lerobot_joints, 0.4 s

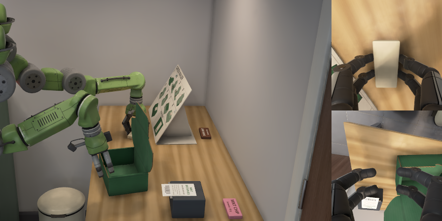R joints -3 -67 96 85 41 -122 -44, 399 -186 134, 26 -1 -97, 3 100 0, 34, tips 18 -25 130, 18 25 131, -18 25 130, -18 -25 131. L joints 13 39 28 22 34 -107 -15, 645 327 20, 0 0 -100, -81 59 0, 42, tips 19 28 146, 18 -31 146, -18 -30 146, -18 29 146. Torso joints 696. Base. Camera 161 -1429 861, 31 87 -37, 95 -32 4
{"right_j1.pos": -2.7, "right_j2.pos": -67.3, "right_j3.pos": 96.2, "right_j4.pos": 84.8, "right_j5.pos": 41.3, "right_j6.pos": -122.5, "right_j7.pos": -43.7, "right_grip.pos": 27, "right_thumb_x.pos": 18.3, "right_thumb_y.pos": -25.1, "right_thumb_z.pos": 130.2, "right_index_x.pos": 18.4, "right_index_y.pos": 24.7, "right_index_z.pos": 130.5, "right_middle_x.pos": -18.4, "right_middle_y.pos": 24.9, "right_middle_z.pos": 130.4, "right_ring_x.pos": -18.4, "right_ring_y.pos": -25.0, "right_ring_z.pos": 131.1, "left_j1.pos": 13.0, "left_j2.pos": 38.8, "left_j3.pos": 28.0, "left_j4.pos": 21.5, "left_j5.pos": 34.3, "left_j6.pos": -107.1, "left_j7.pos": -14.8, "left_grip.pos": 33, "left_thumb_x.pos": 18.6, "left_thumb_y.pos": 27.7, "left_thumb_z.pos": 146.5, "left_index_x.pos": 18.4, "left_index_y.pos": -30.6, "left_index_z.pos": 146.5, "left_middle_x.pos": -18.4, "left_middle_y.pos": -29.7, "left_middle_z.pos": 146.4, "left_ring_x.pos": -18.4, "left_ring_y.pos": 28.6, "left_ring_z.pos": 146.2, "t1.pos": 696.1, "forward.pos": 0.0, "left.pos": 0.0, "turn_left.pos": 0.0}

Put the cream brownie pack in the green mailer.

{"right_j1.pos": -2.7, "right_j2.pos": -67.1, "right_j3.pos": 95.6, "right_j4.pos": 84.9, "right_j5.pos": 41.0, "right_j6.pos": -121.9, "right_j7.pos": -44.1, "right_grip.pos": 27, "right_thumb_x.pos": 18.3, "right_thumb_y.pos": -25.5, "right_thumb_z.pos": 131.0, "right_index_x.pos": 18.4, "right_index_y.pos": 24.5, "right_index_z.pos": 130.7, "right_middle_x.pos": -18.4, "right_middle_y.pos": 24.7, "right_middle_z.pos": 130.6, "right_ring_x.pos": -18.4, "right_ring_y.pos": -25.0, "right_ring_z.pos": 131.0, "left_j1.pos": 12.5, "left_j2.pos": 33.0, "left_j3.pos": 39.4, "left_j4.pos": 25.7, "left_j5.pos": 41.8, "left_j6.pos": -121.2, "left_j7.pos": -10.7, "left_grip.pos": 22, "left_thumb_x.pos": 18.6, "left_thumb_y.pos": 10.6, "left_thumb_z.pos": 141.5, "left_index_x.pos": 18.4, "left_index_y.pos": -5.8, "left_index_z.pos": 139.5, "left_middle_x.pos": -18.4, "left_middle_y.pos": -6.0, "left_middle_z.pos": 139.4, "left_ring_x.pos": -18.4, "left_ring_y.pos": 5.8, "left_ring_z.pos": 139.3, "t1.pos": 699.5, "forward.pos": 0.0, "left.pos": 0.0, "turn_left.pos": 0.0}
